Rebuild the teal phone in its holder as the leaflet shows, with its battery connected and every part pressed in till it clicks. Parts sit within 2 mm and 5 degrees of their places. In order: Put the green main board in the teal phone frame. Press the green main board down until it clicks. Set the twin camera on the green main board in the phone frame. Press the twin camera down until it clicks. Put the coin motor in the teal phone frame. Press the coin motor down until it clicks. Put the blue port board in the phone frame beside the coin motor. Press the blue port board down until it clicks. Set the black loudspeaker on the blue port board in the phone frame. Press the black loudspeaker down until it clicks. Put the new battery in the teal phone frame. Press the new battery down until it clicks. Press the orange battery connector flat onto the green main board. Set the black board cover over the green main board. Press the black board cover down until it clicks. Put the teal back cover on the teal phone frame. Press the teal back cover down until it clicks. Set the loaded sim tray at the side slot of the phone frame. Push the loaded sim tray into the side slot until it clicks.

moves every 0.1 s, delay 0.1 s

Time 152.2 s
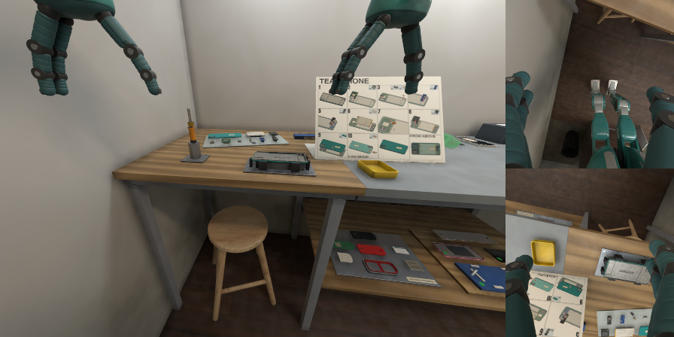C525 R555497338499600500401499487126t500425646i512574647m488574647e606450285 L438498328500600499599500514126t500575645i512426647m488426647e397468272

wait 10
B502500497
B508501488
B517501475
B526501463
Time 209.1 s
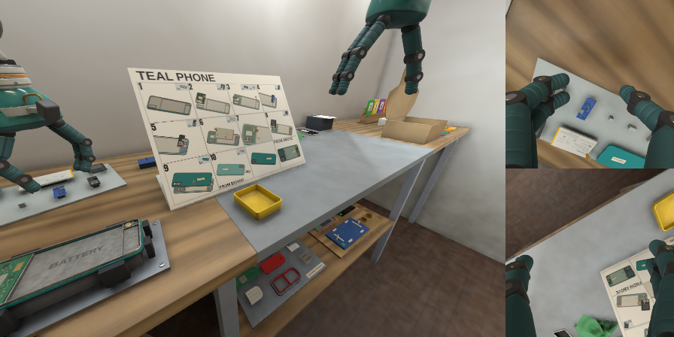C525 R555497338499600500401499487126t500425646i512574647m488574647e607450285 L401536326503600505460505408051t500541646i512473647m488473647e377472253

L467506516497522503500t500488500i500506500m500506500
L477510510498516503500t500487500i500504500m500505500
L489512505499508502500t500487500
L497511502t500496499i500504499m500505499
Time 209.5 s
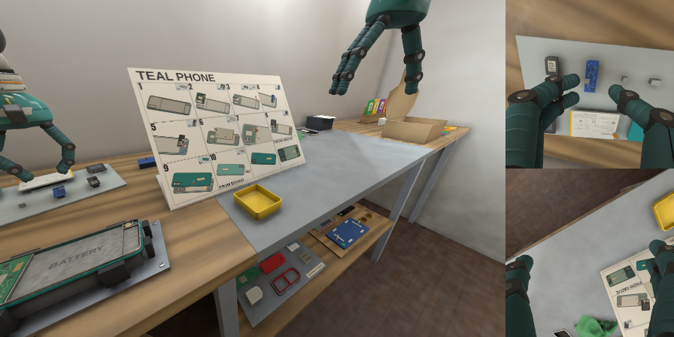C525 R555497338499600500401499487126t500425646i512574647m488574647e606450285 L388539332500600500436500424028t500526646i512482647m488482647e381474258

L500507500t500499500i500501500m500501500
Lt500497500
Li500499500
Lm500499500
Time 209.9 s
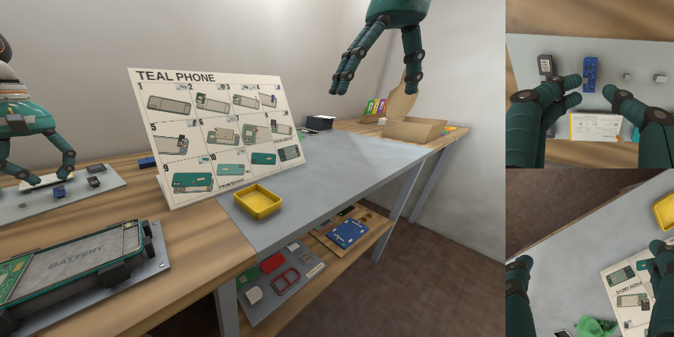C525 R555497338499600500401499487126t500425646i512574647m488574647e606450285 L388541332500600500435500424021t500521646i512483647m488484647e381475258

hold
hold
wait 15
L500502501
L500505501
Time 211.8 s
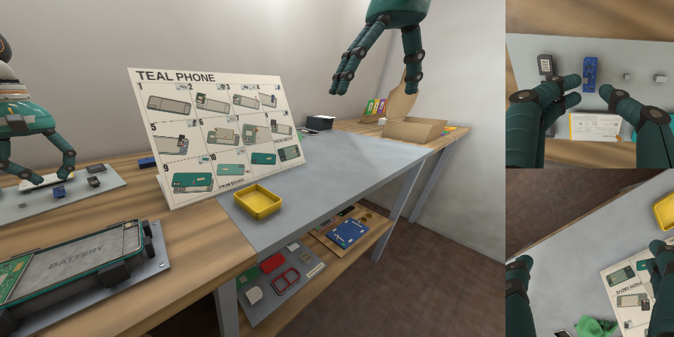C525 R555497338499600500401499487126t500425646i512574647m488574647e606450285 L388542332500600500435500424019t500519646i512483647m488483647e381475258

L500510500
L500513500
L500513500
L500510500e501501501
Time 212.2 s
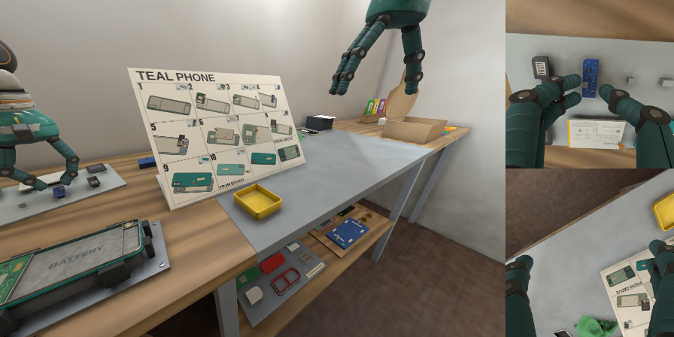C525 R555498338499600500401499487126t500425646i512574647m488574647e606450285 L388547332500600500435500424019t500519646i512483647m488483647e382478259

L500507500
L499504500
L500503500
hold
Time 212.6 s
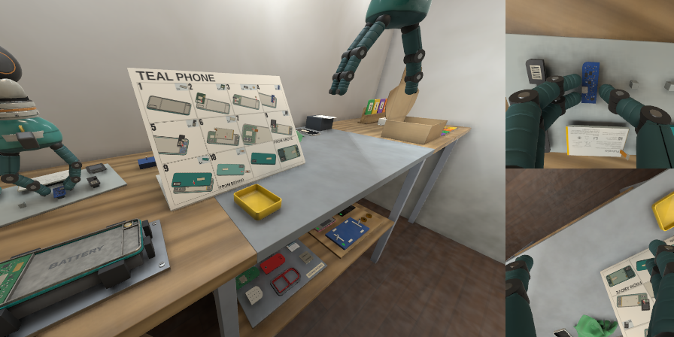C525 R555497338499600500401499487126t500425646i512574647m488574647e606450285 L388549332500600500435500424019t500519646i512483647m488483647e382478259

hold
Lt500495500i500504500m500505500
Lt500494500i500505500
Lt500494500i500505500m500505500
Lt500494500i500505500m500506500
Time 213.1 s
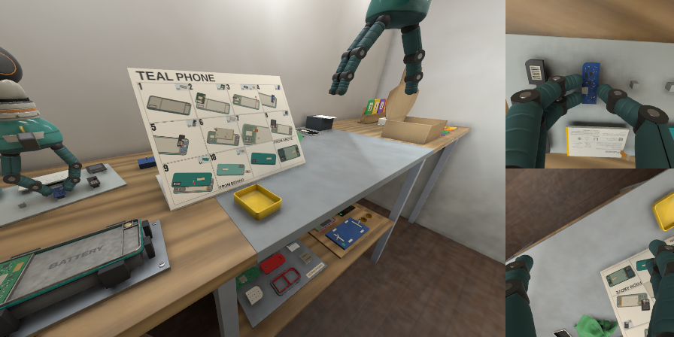C525 R555497338499600500401499487126t500425646i512574647m488574647e606450285 L388549332500600500435500424012t500515646i512486647m488486647e382478259

Lt500497498i500501499m500502499
Lt500494497i500503498m500504498
Li500503498
Lt500496498i500503499m500504498
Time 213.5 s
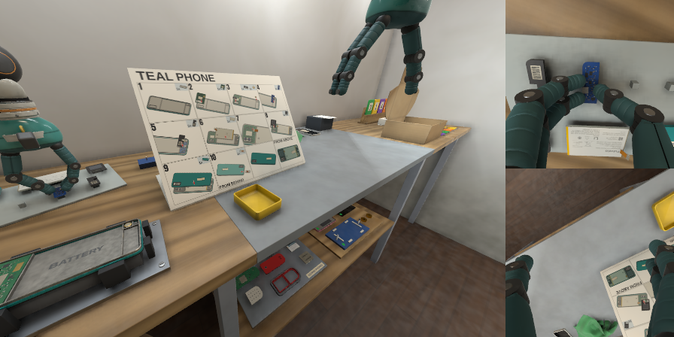C525 R555498338499600500401499487126t500425646i512574647m488574647e606451285 L388549332500600500435500424005t500510644i512488646m488489646e382478259

hold
Lt500498500m500502500
hold
hold
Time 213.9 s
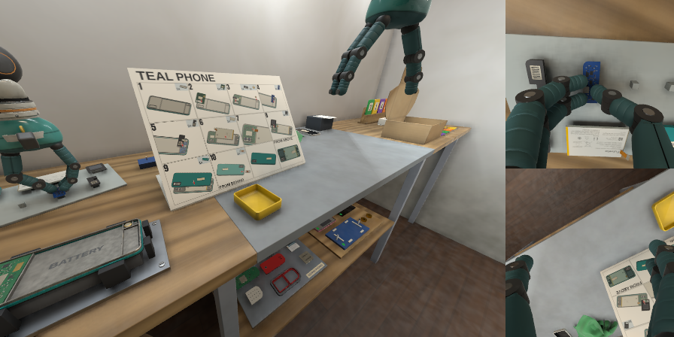C525 R555498338499600500401499487126t500425646i512574647m488574647e606450285 L388549332500600500435500424002t500509644i512490645m488490646e382478259

hold
L500500500t500498499
L500499500
L500498501
L500496501
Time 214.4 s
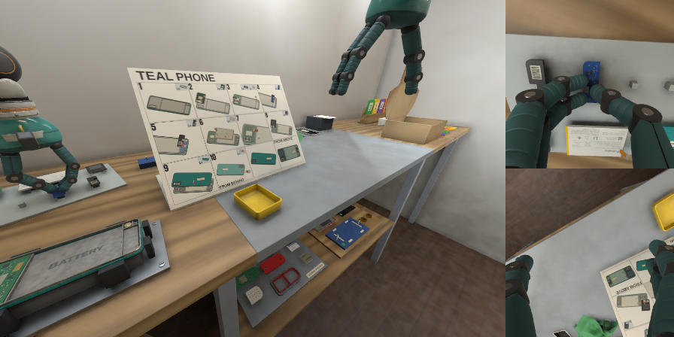C525 R555498338499600500401499487126t500425646i512574647m488574647e606450285 L388548332500600500435500424002t500509644i512489646m488490646e382478259

L500494500
L500491500
L500485500
L502479499
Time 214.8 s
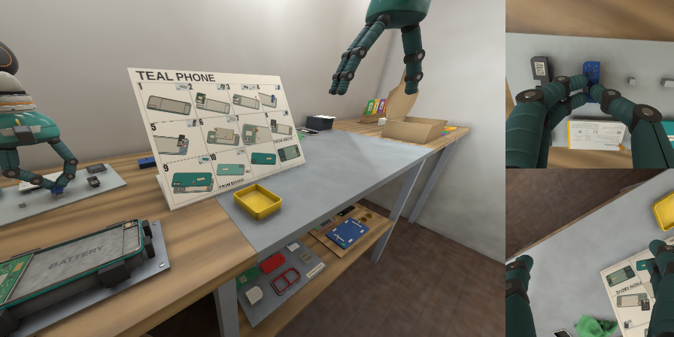C525 R555497338499600500401499487126t500425646i512574647m488574647e606450285 L388543332500600500435500424002t500509644i512489646m488490646e382476258

L513478493500502500500
L526480485500503500500
L540488477500505500500
L550496472500506500500
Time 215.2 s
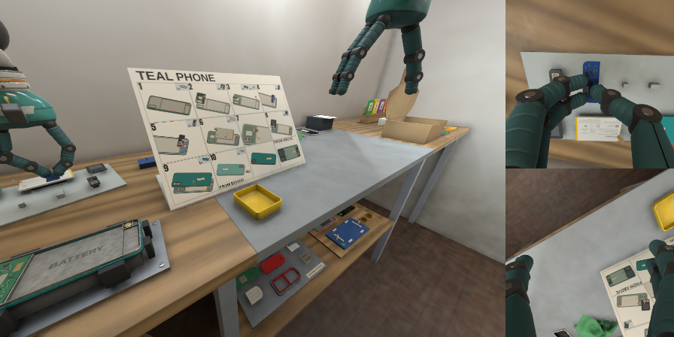C525 R555497338499600500401499487126t500425646i512574647m488574647e606450285 L398536327500600501432500427002t500509644i512489646m488490646e378472255

L555501469499506500500e496497495
L556501469499506499500
L556500469499506499500
L556501469500507500500
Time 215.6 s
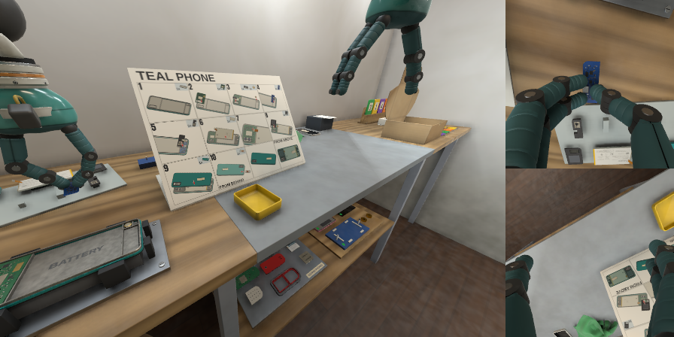C525 R555498338499600500401499487126t500425646i512574647m488574647e606450285 L422536313500600500425500433002t500509644i512489646m488490646e377472254

L556501469500507500500
L555500470499506499500
L551500472499506499500
L544501476500505500500e517504517
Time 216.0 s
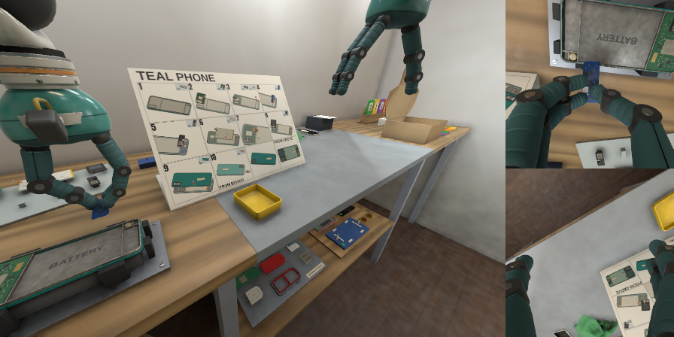C525 R555498338499600500401499487126t500425646i512574647m488574647e606450285 L446536300500600500419500441002t500509644i512489646m488490646e383475260

L530506483500503500500e513504513
L517510491499502499500
L507513496499501499500
L501510500
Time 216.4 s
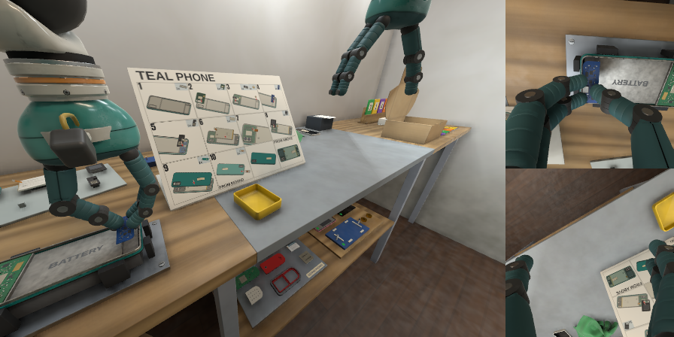C525 R555497338499600500401499487126t500425646i512574647m488574647e606450285 L455540295500600500417500444002t500509644i512489646m488490646e387477264

L500506500
hold
hold
hold
L499502500500501500500
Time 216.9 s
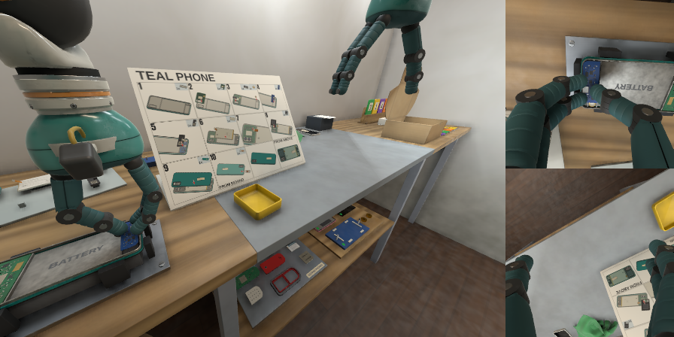C525 R555497338499600500401499487126t500425646i512574647m488574647e606450285 L455541295500600500417500444002t500509644i512489646m488490646e387478264

L499503501500502500500
L500503501
L501503500
L500502500
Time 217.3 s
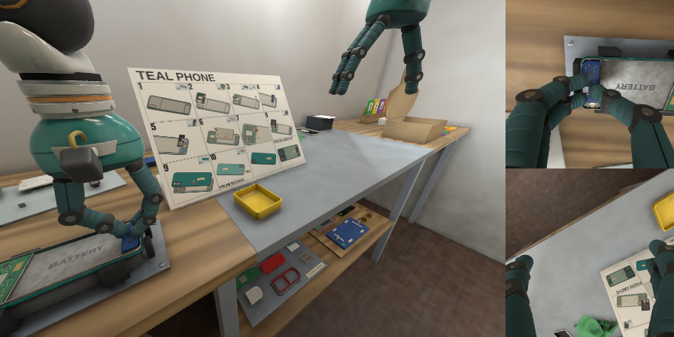C525 R555497338499600500401499487126t500425646i512574647m488574647e606450285 L455542296500600500416500445002t500509644i512489646m488490646e387478264

Lm500502499
Lt500501500i500499500m500500499
Lt500506501i500496501m500496500
Lt500509501i500494501m500493501
